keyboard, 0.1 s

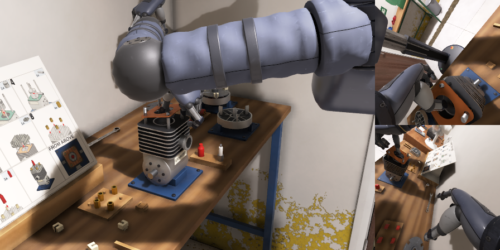R -114 288 1238, 0 100 0, -69 0 -73, 96, tips 15 -12 123, 24 104 125, 7 106 125, -10 40 66, -21 39 59. L -20 406 892, -3 94 34, -80 -23 56, 23, tips 20 -20 105, 16 -74 108, 6 -43 74, -10 -40 66, -22 -39 60. Base. Camera 1380, -1 42 91, 100 1 0

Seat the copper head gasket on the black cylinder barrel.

L> f3 thumb -1 0 1
